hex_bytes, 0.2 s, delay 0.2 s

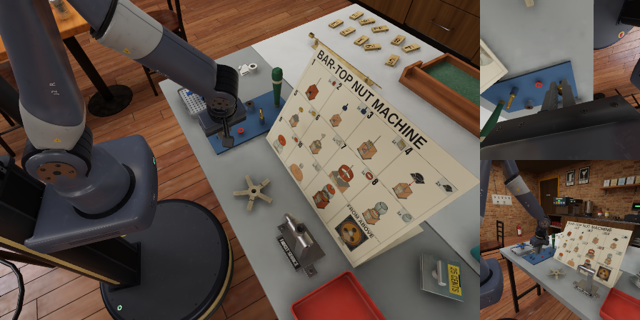R -110 565 484, -14 95 27, -89 -1 -45, 11. Base. Camera 646, -9 82 57, 99 11 0

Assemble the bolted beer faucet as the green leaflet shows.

A647E76987D97FC7F4FF3800800800
